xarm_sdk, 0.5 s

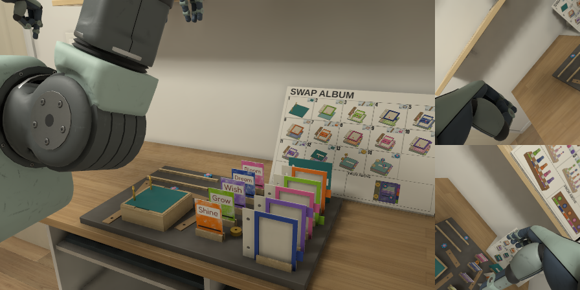R 458 -83 471, 0 0 -100, 100 0 0, 81, tips 13 -9 104, 18 88 105, 3 89 105, -11 89 102. L 428 331 443, 0 0 -100, -100 1 0, 0, tips 19 -38 68, 14 -41 105, 5 -37 62, -8 -34 56. Base. Camera -209 -526 470, 83 45 -33, 47 -88 -3
right.set_servo_cartesian([458.2, -83.3, 471.5, -180.0, -0.2, 90.0])
right.set_gripper_position(850)
right.move_thumb(12.6, -9.2, 103.7)
right.move_index(17.7, 87.8, 104.7)
right.move_middle(3.3, 88.5, 105.2)
right.move_ring(-10.5, 88.5, 102.2)
left.set_servo_cartesian([427.6, 331.3, 442.8, -180.0, -0.2, -90.4])
left.set_gripper_position(0)
left.move_thumb(18.7, -37.7, 67.9)
left.move_index(14.2, -41.4, 105.0)
left.move_middle(4.7, -36.5, 62.2)
left.move_ring(-8.3, -33.5, 56.2)
base.move(0.0, 0.0, 0.0)

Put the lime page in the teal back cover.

right.set_servo_cartesian([468.8, -135.6, 420.3, -179.8, -6.4, 90.0])
right.set_gripper_position(496)
right.move_thumb(12.8, 10.7, 104.5)
right.move_index(17.6, 67.7, 105.4)
right.move_middle(3.4, 67.8, 105.3)
right.move_ring(-10.5, 68.2, 102.2)
left.set_servo_cartesian([430.2, 299.5, 420.1, -180.0, -0.3, -92.2])
left.move_thumb(17.3, -37.2, 67.2)
left.move_index(14.0, -40.7, 105.0)
left.move_middle(4.7, -36.5, 62.0)
left.move_ring(-8.2, -33.6, 55.8)
